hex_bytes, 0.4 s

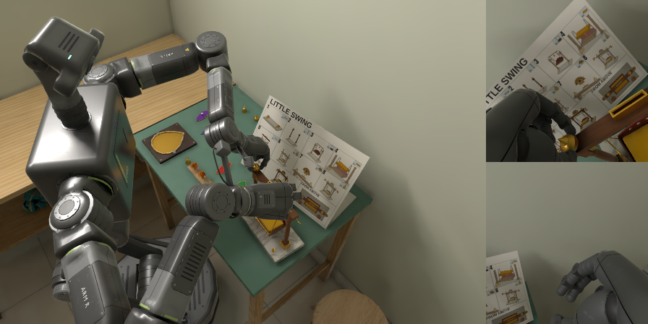R 83 678 462, 22 82 54, 98 -20 -9, 22, tips 15 28 125, 24 65 126, 7 65 125, -10 40 66, -22 39 60. L 41 862 684, 0 100 -1, -84 0 -54, 4, tips 9 -34 124, 20 -63 125, 7 -44 70, -10 -42 62, -22 -41 56. Base. Camera 1110, 0 77 63, 100 0 0

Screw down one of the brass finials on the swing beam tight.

800800800800800800C5B800800800800800800800800800800800800800800800800800800800800800FFF79688F83484D779840800800800800800800800800800800800800
